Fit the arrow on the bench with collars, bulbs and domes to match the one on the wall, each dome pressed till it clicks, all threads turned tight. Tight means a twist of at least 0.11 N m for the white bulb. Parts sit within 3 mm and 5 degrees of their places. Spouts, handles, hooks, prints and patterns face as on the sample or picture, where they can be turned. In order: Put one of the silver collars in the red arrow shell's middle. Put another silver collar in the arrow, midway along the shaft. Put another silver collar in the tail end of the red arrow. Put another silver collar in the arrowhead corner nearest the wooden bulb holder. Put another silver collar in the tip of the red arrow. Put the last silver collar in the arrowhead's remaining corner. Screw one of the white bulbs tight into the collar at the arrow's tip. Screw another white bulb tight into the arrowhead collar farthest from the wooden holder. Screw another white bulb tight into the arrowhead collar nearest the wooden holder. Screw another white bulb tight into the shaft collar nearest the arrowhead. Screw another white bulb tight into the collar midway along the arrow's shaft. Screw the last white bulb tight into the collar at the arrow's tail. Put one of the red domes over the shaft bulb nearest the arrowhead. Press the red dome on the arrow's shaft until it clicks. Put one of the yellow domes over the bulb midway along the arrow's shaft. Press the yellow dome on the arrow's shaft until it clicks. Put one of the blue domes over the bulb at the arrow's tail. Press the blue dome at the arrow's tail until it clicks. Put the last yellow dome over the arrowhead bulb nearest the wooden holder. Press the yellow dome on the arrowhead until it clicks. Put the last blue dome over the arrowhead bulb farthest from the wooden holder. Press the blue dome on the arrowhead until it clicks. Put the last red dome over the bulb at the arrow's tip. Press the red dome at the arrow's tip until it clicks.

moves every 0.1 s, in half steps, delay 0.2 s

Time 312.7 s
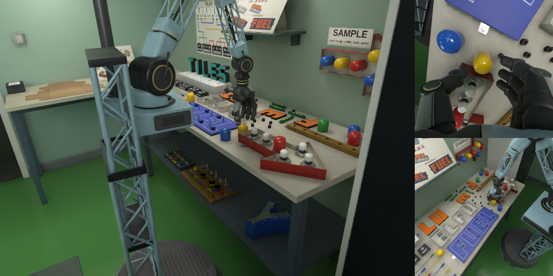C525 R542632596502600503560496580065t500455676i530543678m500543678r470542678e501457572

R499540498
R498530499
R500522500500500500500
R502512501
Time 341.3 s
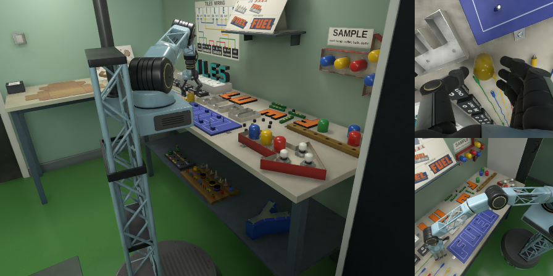C525 R466641757495599513401497486065t500455676i530543678m500543678r470542678e470531639

R501508504500500500500
R500504500
hold
hold
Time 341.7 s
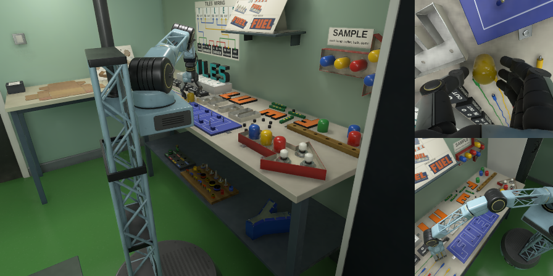C525 R466643758495599513401497486065t500455676i530543678m500543678r470542678e469534640

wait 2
Rt500504500i500496500m500496500r500497500
Rt500507500i500495500m500493500r500495500
Rt500505500i500495500m500495500
Rt500505500i500495500m500495500r500495500
Rt500505500i500495500m500495500r500495500
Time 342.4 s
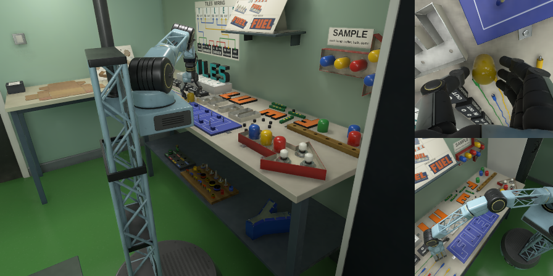C525 R466644757495599513401497486057t500458676i530539678m500539678r470540678e469534640

Rt500505500i500495500r500495500
Rt500508498i500497499m500496499r500497499
Rt500517495i500493498m500491498r500494498
R500494500t500521494i500491498m500488497r500492498
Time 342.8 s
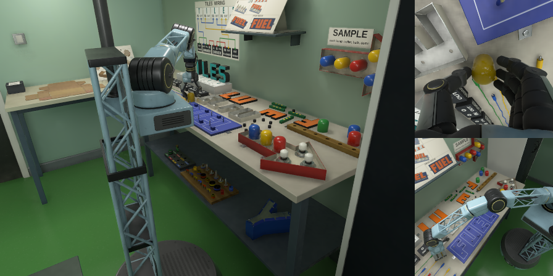C525 R466644757495599513401497486051t500462676i530534678m500536678r470534678e469534640

R500488500t500517495i500494499r500494499
R499478496t500514497i500495500m500482497r500495500
R501468490t500509498i500499500m500484497
R501458488t500506499i500501500m500486498r500500501
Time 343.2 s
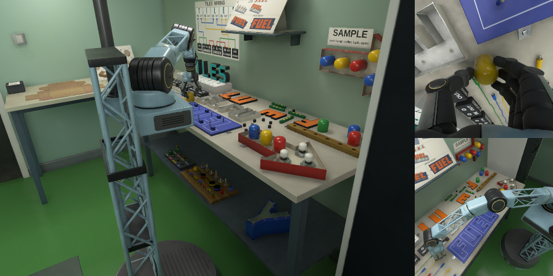C525 R466642758495599513401497486049t500469674i530527676m500541679r470528676e469534640

R504452486t500504500i500503501m500488499r500502501
R505458481t500502500i500504501m500489499r500504501
R511464476500504500500t500501500m500490499
R523460463500508500500t500501499i500503500m500491498r500503500
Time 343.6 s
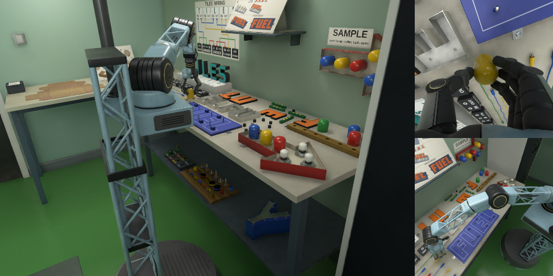C525 R466635755495599513401497486050t500467675i530527677m500540679r470528677e470525638

R535446441499512502500m500492498r500502500
R544438423499514502500t500501499i500502500r500502500
R552446410498516499500t500503499i500501500m500492498r500501500
R553464405498518499500t500507499i500499500m500491499r500499500
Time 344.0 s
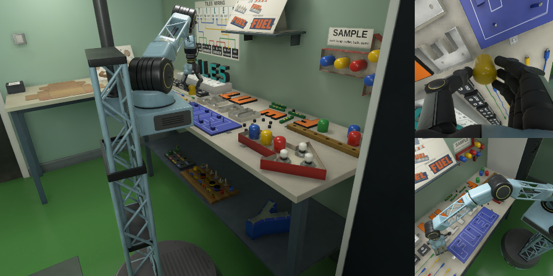C525 R472624746496599514400497492050t500464676i530531677m500537679r470531678e476504629

R556484403498520501500t500511498i500496499m500490498r500496499e519418445
R558494402498520501500t500515497i500494499m500488498r500494499e517430447
R556498403498518499500t500513497i500496499r500496499
R556500401498518499500t500509498i500499500m500489498r500499500
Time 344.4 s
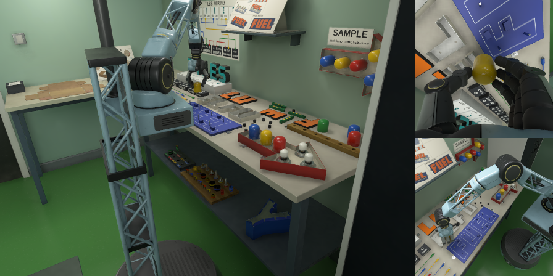C525 R482618728497599515400497504050t500464676i530530677m500537678r470531678e479489619

R556500401498520501500t500505499i500502501m500490498r500502501
R556498401498520501500t500503499i500503501m500491498r500503501
R556498403498518499500t500502500i500504501m500492499r500504501
R556498403498518499500t500502500
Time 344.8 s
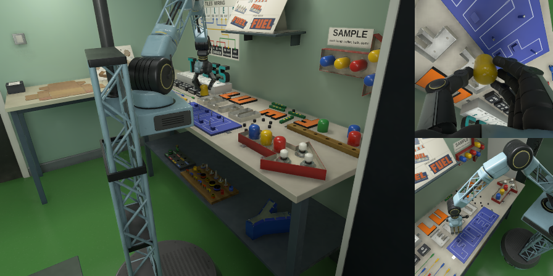C525 R495618705499599515402496520050t500466676i530528677m500538679r470528677e485474605

R556500403498520499500t500502500m500493499
R556500403500520500500i500502500r500502500
R554500403500518500500t500502499m500494499e510466455
R556498401498518499500
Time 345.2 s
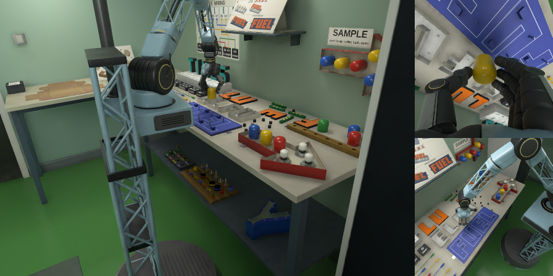C525 R507618685502599515406497534051t500464676i530531678m500537679r470531678e488466595

R556498403498520499500t500504499i500499500m500492499
R556500403498520501500t500507499i500498500m500491498r500498500
R558500402498520501500t500510498i500496499m500490498r500496499
R556500401498518499500
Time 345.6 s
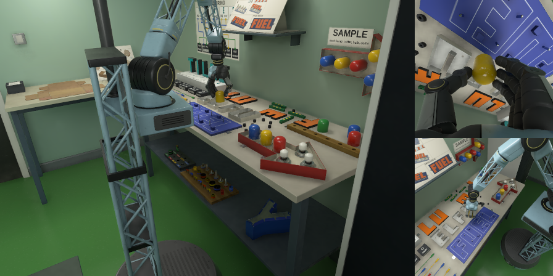C525 R519618664504599514412497547050t500463676i530531678m500537679r470532678e491459584

R556498403500518500500t500508498i500499499m500491498r500498499
R554498403500520500500t500505499i500501500m500492498r500501500
R556500403498520499500t500504500i500502501m500493499e512484458
R556500403498518499500t500503500i500502501r500502501e513486460
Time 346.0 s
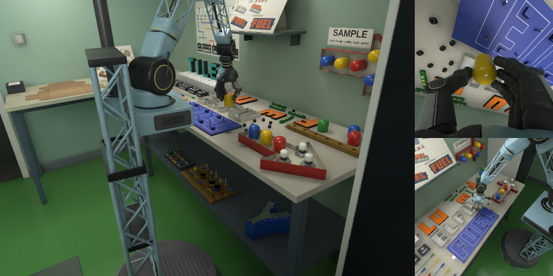C525 R529618646505599514418496557050t500465676i530528677m500537679r470529677e495456576

R556500403498518499500e516486457
R556500401500520500500t500503499r500502500e519488453
R556500401500520500500t500503499i500501500m500494499e519490453
R556498403498520499500t500502499
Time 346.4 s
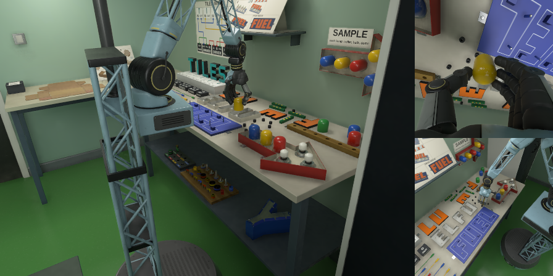C525 R542618623507599512428497569050t500464676i530530678m500537679r470531678e499452564

R556500403498520499500t500503499
R556500403498520499500t500506499i500499500m500492498r500499500
R556500401500518500500t500509498i500498500m500491498r500498500
R556498403500518500500t500510498i500497500m500490498r500497500
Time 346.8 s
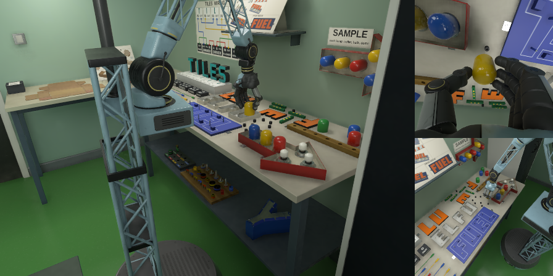C525 R553618605509599511437497578051t500463676i530531678m500537679r470532677e503451557

R556500403498520499500t500509498
R556500403498520499500t500507499i500499500m500492499r500499500
R556500403500520500500t500505499i500501500r500501500
R556498401500518500500t500503499i500502500m500493499r500502500e520504456
